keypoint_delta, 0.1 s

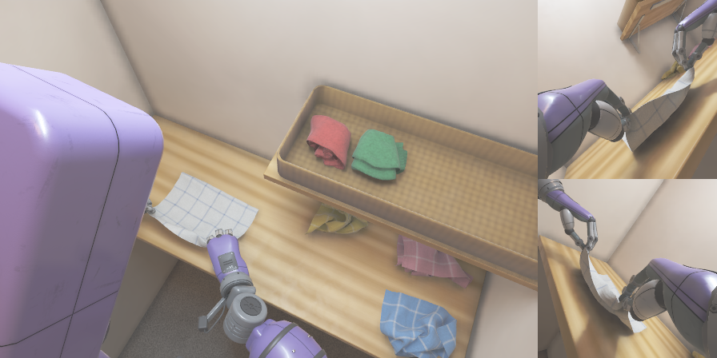R -158 877 316, -17 85 51, -27 -53 80, 0, tips 17 52 119, 24 59 126, 5 52 123, -12 52 122. L -346 877 410, 47 83 30, -70 56 -44, 0, tips 16 -56 117, 23 -59 126, 4 -54 125, -13 -50 122. Base. Camera 1748, -4 87 49, 100 5 0

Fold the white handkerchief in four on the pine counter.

R499516483490500497487500496t504527481i495473487m500493497 L491516482502500499502500499t505477484i496529485m501512494r500500500 B500500500
